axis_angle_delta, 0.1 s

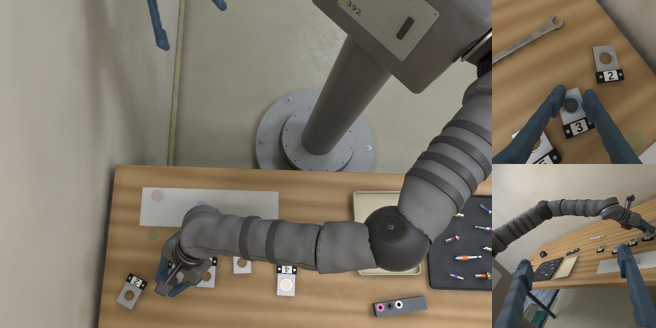R 361 -245 302, 28 96 -7, 87 -29 -39, 124. L 750 69 35, 56 3 -83, 5 -100 0, 26. Camera 599 152 1013, -17 -16 -97, -73 69 1

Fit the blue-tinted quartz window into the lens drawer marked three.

right position: 0.0 0.0 0.0
left position: -0.1 0.1 -0.6; rotation: 0.37 0.84 -0.41 0.1; gripper: 2.3
